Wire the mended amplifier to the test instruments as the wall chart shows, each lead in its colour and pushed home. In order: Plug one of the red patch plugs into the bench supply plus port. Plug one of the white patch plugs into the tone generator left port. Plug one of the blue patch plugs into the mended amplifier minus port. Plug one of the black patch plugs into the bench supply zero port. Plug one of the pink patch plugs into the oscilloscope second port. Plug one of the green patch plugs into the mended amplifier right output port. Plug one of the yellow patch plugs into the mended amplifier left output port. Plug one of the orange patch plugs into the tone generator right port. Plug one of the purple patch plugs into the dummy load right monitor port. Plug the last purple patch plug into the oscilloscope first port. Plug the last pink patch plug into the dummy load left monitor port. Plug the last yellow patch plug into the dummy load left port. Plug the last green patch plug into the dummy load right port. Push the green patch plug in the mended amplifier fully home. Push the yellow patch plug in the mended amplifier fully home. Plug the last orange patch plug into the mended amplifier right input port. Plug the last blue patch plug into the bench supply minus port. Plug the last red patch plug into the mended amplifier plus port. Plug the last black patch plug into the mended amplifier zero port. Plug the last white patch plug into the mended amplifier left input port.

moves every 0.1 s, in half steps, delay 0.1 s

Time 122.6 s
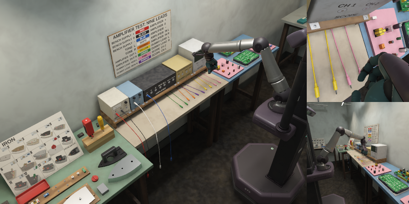C541 R589799670512589456530539587008t517530606i518564608m506543574r490540566l478539560e651716625

R531500474450432501500e502506512
R529496476450430504500e504506512
R530492480451428510500e504506512
R528490484452428516500e504504512
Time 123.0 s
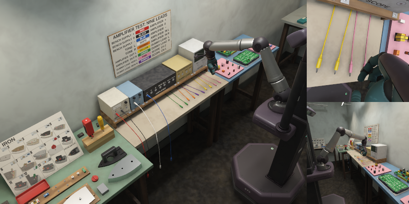C541 R594799665531575442499562579008t517530606i518564608m506543574r490540566l478539560e652717627

R526488486452426520500e504504514
R525488489453424526500e504504514
R523486493456424530500e504506514
R522486495460426535500e506506511
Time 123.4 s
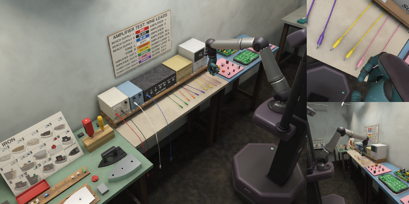C541 R599797663548564440465577553008t517530606i518564608m506543574r490540566l478539560e653717628

R520486499463426539500e506506511
R518486502467428543500e506504511
R517486506469430544500e506504513
R513488508474432546500e506504511
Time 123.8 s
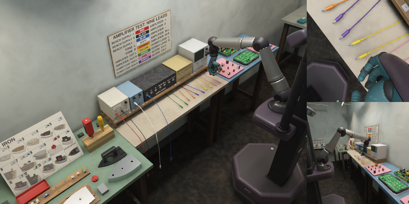C541 R602794664558564450432572513008t517530606i518564608m506543574r490540566l478539560e654718630

R511488509478436549500e504504512
R507490511480438551500e506506511
R506490513484442550500e506506511
R504490516488444550500e504506512
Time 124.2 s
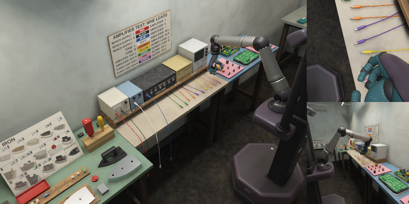C541 R603793665556572460418554483008t517530606i518564608m506543574r490540566l478539560e655718631

R502490516490450548500e503504510
R500492514494454547500e503504508
R500492514496458545500e503504508
R500492514497462541500e503504508
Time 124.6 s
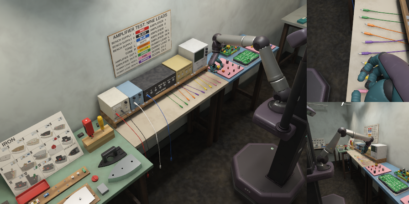C541 R602792669544585472416528455008t517530606i518564608m506543574r490540566l478539560e656719633

R500492512499466538500e503504508
R497494510498470534500e503504508
R497494510500474530500e501504506
R497494508501478526500e501504506
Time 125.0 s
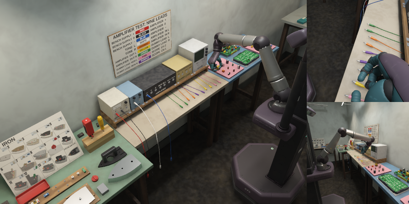C541 R601792670532592477420513441008t517530606i518564608m506543574r490540566l478539560e656719633

R499496508501482522500e501502504
R499496506500486516500
R501496504502492512500
R500498502501496506500
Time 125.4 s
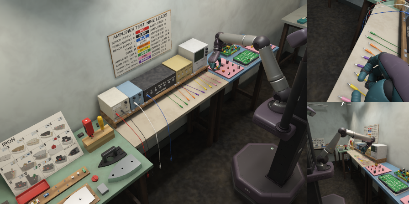C541 R601791672524595480425505434008t517530606i518564608m506543574r490540566l478539560e656719634

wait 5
R502498498
hold
hold
R495534505
R489570511
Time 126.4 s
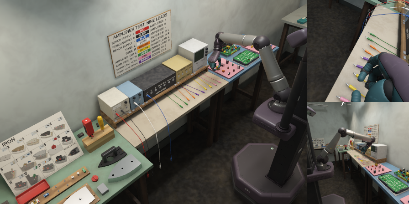C541 R600791672522596480426504433008t517530606i518564608m506543574r490540566l478539560e656720635

R484602518
R481612523
R481614525
R483610522
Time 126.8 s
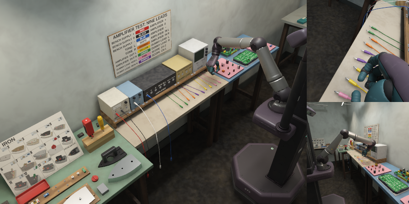C541 R597806675523595480426504433008t517530606i518564608m506543574r490540566l478539560e652727641

R490580515
R495546509
hold
hold
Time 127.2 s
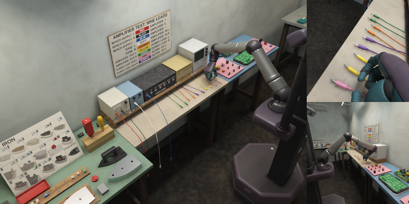C541 R595818677523595480426504433008t517530606i518564608m506543574r490540566l478539560e650732645

hold
hold
R508508485498502498500
R514518472496504497500e497492490
R520526465493506495500
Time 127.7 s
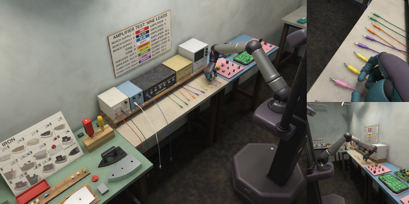C541 R595819677522595480426504433008t517530606i518564608m506543574r490540566l478539560e650732645

R520528465
R515528476496504497500
R510526483
R505524491
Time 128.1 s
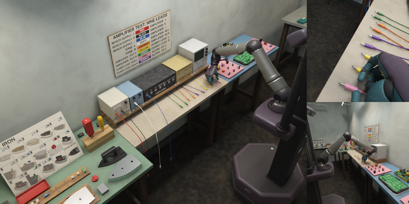C541 R598823672524594477424504435008t517530606i518564608m506543574r490540566l478539560e650731643

R503522496
R502514498
hold
hold
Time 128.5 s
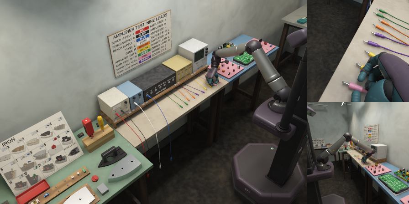C541 R599827671525594476424503435008t517530606i518564608m506543574r490540566l478539560e649732644

hold
Rt500505500i501495500
hold
Ri501495500
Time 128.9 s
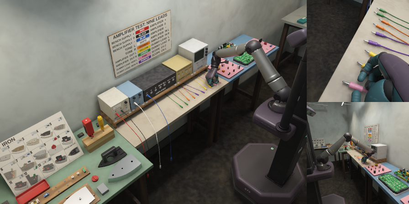C541 R599827671525594476424503435007t518531606i518563608m506543574r490540566l478539560e649732644

Ri500495500
Rt500501500i500495500
Rt500497500i500499500
Rt500500498i500498498m500500499r500500499l500500499
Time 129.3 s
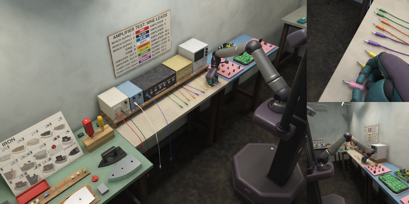C541 R599827671525594476424504435000t517535607i518557608m506543574r490540566l478539560e649732644

Rt501504497i501497497m500500497r500500497l501500497
Ri501495497
Rm500500497r500500497l501501497
Rt500505499i501494498m500500497r500500497
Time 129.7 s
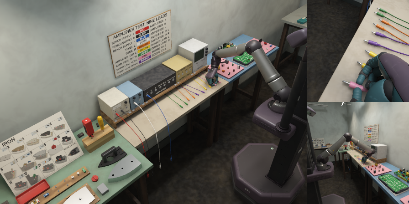C541 R599827671525594476424504435000t518535605i519556607m507543571r490540563l479539557e649732644

Rm500500497l501501498
Rm500500497r500500497l500500498
Rt500506498i501494497m500500497l500500498
Rm500500497r500501497l500500498
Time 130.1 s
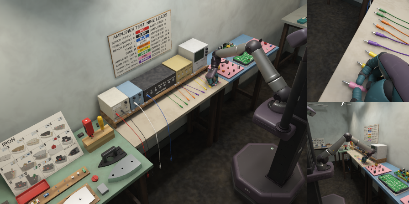C541 R599827671525594476424504435000t518535606i519555608m507543567r490540560l479540554e649732644

hold
Rm500501498r500501498l500501498
R504488503
R511468509500502500500
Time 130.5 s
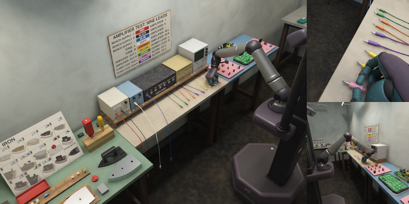C541 R599827671525594476424504435000t518535606i519555608m507544565r490541557l479540552e649732644

R525444519502504500500m500501499r500501499l500501499
R540426531502506500500
R558416545502508502500
R572408557502512502500r499501499
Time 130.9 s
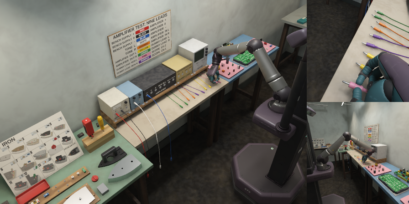C541 R601821674524594476423504437000t518535606i519555608m507545563r490542556l478542551e652729643

R581402564504514501500
R585396562504518499500
R580388554504522499500e544466480
R574380541504526499500
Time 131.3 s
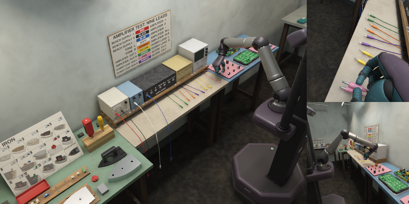C541 R612806683522595476418504442000t517535606i519555608m507545563r490543555l478542550e660724642

R562372524506532499500
R554364509506538499500
R542360497506542499500
R530360486506546499500
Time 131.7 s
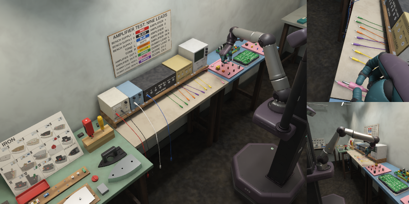C541 R623787689518595476410506457000t517535606i519555608m507545563r490543555l478542550e667717636

R517366478506548499500
R502372469504550499500
R493378463504550499500
R484382458504552499500
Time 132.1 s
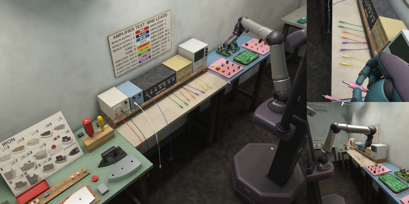C541 R626766686512596475402508481000t517535606i519555608m507545563r490543555l478542550e673708624

R482382454506552499500
R480382454506554501500
R480384454506554501500t500504498i501495497r500501500
R480384452504554501500t500502499i501497498l500500501
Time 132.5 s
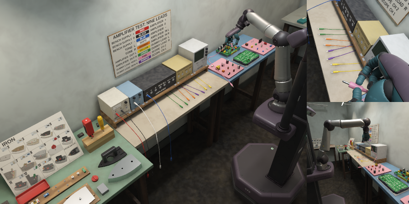C541 R623747680506597475401508509000t518535606i519555608m507545563r490543555l478542550e677703611

R484382452504552501500m500499501r500500502l501499502
R490378451502552502500m500499502
R500374452500552502500m500499502r500499502l501499502
R512368450496554502500t500504498i500496497m500500501l500500501
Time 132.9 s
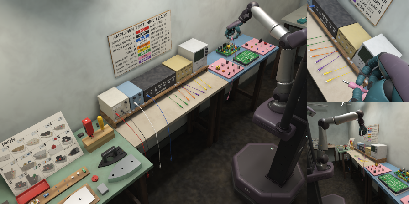C541 R619729672498597477407507537000t517535606i519555608m507544564r490543557l478541552e681700599

R522364451495552505500t501505498i501495497m500501500r500500499l500501500
R528360450493552505500m500501499l500501499
R532364449491552505500t501506498i501494497m500501498r500501498l500501498
R530374452491552505500t501506497
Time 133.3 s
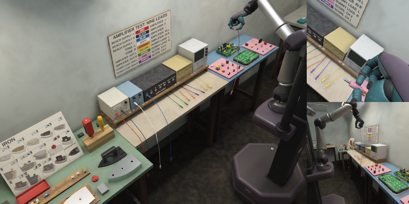C541 R621708665490597477422507562000t518535606i519555608m507545565r490542557l478542552e685699593

R525402458490552503500i501494496
R518442465490552503500
R507494477488552502500
R496546486488552500500
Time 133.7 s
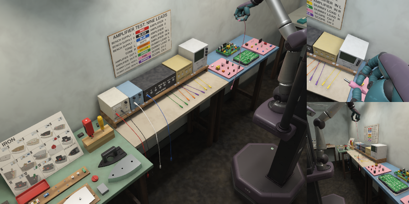C541 R625692658481595476442509581000t518535606i519555608m507545563r490543556l478542551e685699592

R487588496488552498500t500504498i500496498
R482614502487552496500t500502499i500497499m500499501r500500501l501499501
R481626507489552495500t500503498i500497498m500499502
R477630509491552495500t501504498i501496498
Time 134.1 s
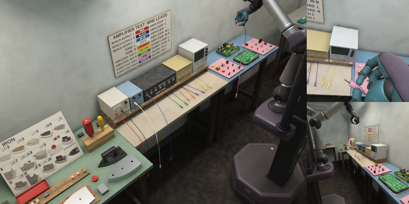C541 R623702657475594475467516593001t518535606i519555608m507545563r490543556l478542551e691699585

R477632513496552497500t501505498i501495497m499500500
R476632515498552498500m500501499r500500499
R474632517502552498500t501506497l500501499
R472632520504554499500i501494497m500500499
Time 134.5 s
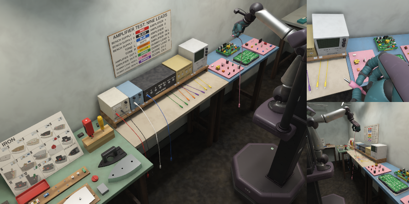C541 R619722659470593479495520598000t518534606i519555608m506545564r490543557l478541552e695699580

R473632524504554499500t500507497
R473632526506554499500
R474632532508554499500t500506498
R474630536508552499500t501505498i501495497
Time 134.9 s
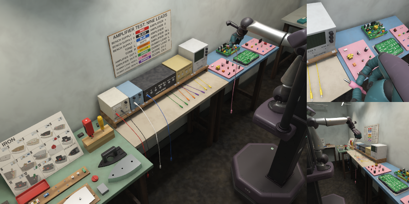C541 R614743663466594490523518596000t517535606i519555608m506545563r490543556l478542551e694699582

R475628544510552501500t501503499i501496498l500499501
R474626550512550500500m500500502r500500501l501499502
R473622554514546500500r500499502
R471616556514542502500m500499503r500499502
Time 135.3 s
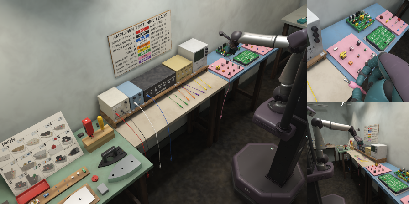C541 R610763670466594504549514586000t518535607i519555608m506545564r490543557l478541552e686699590

R469610558514536502500
R468606563512530502500
R462600565512524502500
R458592568510520503500
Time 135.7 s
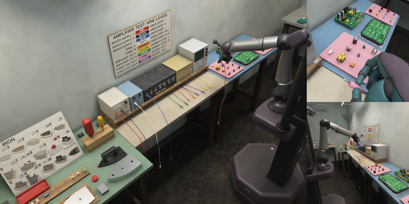C541 R605781680468593518566508575000t518535607i519555608m506544566r490542558l479541553e674701601

R451584571506518503500t500504498r500500501l500500501
R445576574504516503500i500496497
R452560565502512504500m500501499r500500499l500500499
R467538543i500497498r500500499l501500500
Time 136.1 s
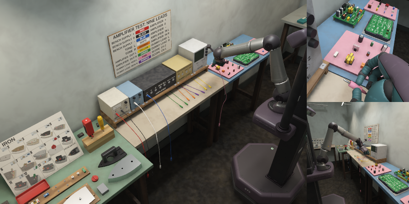C541 R596797692469592525574506567000t518535607i519555608m506544566r490542559l478541554e656709615

Ri501496498
R497504506m500500501
Rt501503499r500500501
hold
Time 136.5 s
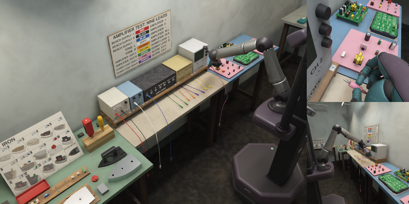C541 R593800696469591527575507566000t517535606i519555608m506544566r490542559l479541553e653711617

hold
hold
hold
R492500513491500493500
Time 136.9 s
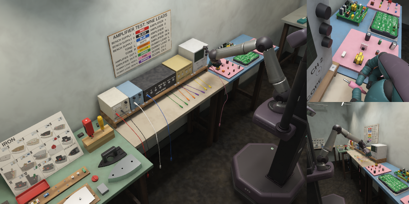C541 R593800696469591527575507566000t518535607i519555608m506544566r490542559l479541554e653711617

R481500527484500486500t500504498
R471500538477500481500m500500499r500500499l500500499
R469502540475500481500
R478500529480500486500
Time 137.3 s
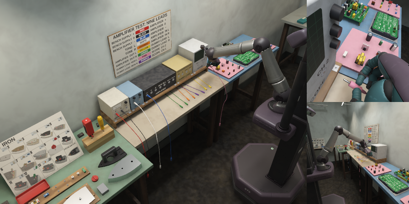C541 R590801699474594521575506565000t518535607i519555608m506544566r490542559l479541553e650715621

R488500516489500491500m500500499r499501499
hold
hold
hold
